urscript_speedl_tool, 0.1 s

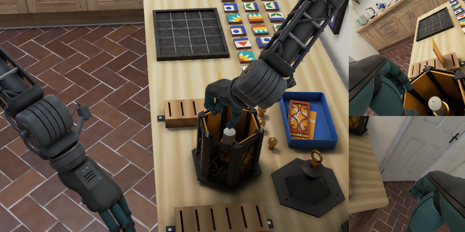R -125 747 511, 1 100 0, 77 -1 -63, 96, tips 15 -12 123, 21 106 124, 4 106 125, -13 107 122. L 117 751 787, -3 100 6, 52 7 -85, 36, tips 15 -22 124, 24 -72 125, 7 -72 125, -10 -40 66. Base. Camera 1752, 0 69 72, 100 0 0

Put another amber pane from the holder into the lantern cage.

speedl(in_tool([0.000, 0.000, 0.000, 0.00, 0.00, 0.00]), a=5) # right
rq_move(0) # right
set_thumb([0.000, 0.000, 0.000]) # right
set_index([0.000, 0.000, 0.000]) # right
set_middle([0.000, 0.000, 0.000]) # right
set_ring([0.000, 0.000, 0.000]) # right
speedl(in_tool([0.029, -0.025, -0.003, 0.00, -0.06, -0.73]), a=5) # left
rq_move(160) # left
set_thumb([0.000, 0.000, 0.000]) # left
set_index([0.000, 0.000, 0.000]) # left
set_middle([0.000, 0.000, 0.000]) # left
set_ring([0.000, 0.000, 0.000]) # left
set_base([0.000, 0.000, 0.00])
